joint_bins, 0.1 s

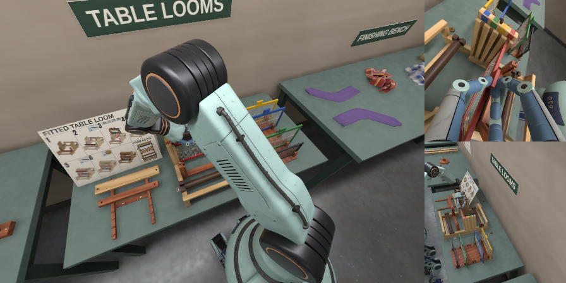R joints -21 37 97 -44 77 -123, 440 5 222, -14 -75 -65, -99 17 1, 3, tips 0 -13 146, 6 4 144, -6 4 144. Torso joints 278. Base. Head -31 54. Camera 35 172 779, 50 -30 -81, -52 -86 0

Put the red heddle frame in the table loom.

128 130 128 128 127 129 24 128 128 128 128 128 128 128 128 128 128 128 128 128 128 128
